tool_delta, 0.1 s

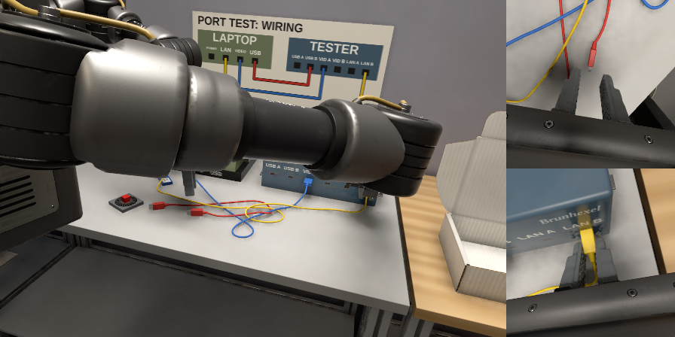R 312 429 811, 17 79 59, 96 0 -28, 14. L -120 400 747, 10 100 0, 3 0 -100, 26. Base. Camera 476, 2 42 91, 100 -6 0

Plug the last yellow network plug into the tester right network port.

R499501499500500500486 L499500503500500500500 B500500500
